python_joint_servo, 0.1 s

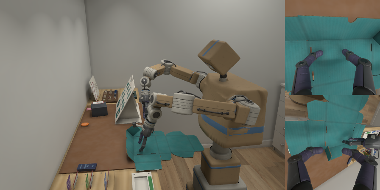R joints 113 39 -106 98 -51 26 69, 445 -139 117, 8 54 -84, -5 84 54, 45, tips 0 -31 130, 0 31 131. L joints 105 4 -107 83 -62 -2 -100, 493 39 30, 33 -18 -93, -3 -98 18, 52, tips 0 35 147, 0 -34 146. Torso joints 463. Base. Camera 560 1185 693, -7 -95 -30, -100 8 -3
right.servo_j([1.978, 0.678, -1.849, 1.716, -0.896, 0.462, 1.202])
right.gripper.move(0.045)
right.move_thumb(0.000, -0.031, 0.130)
right.move_index(0.000, 0.031, 0.131)
left.servo_j([1.831, 0.077, -1.861, 1.445, -1.080, -0.041, -1.750])
left.gripper.move(0.052)
left.move_thumb(0.000, 0.035, 0.147)
left.move_index(0.000, -0.034, 0.146)
torso.move(0.463)
base.move(0.000, 0.000, 0.000)

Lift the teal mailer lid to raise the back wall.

right.servo_j([1.940, 0.847, -1.837, 1.931, -0.805, 0.435, 1.226])
right.gripper.move(0.046)
right.move_thumb(0.000, -0.031, 0.131)
right.move_index(0.000, 0.030, 0.131)
left.servo_j([1.772, 0.182, -1.827, 1.418, -0.977, 0.068, -1.847])
left.gripper.move(0.050)
left.move_thumb(0.000, 0.032, 0.146)
left.move_index(0.000, -0.035, 0.148)
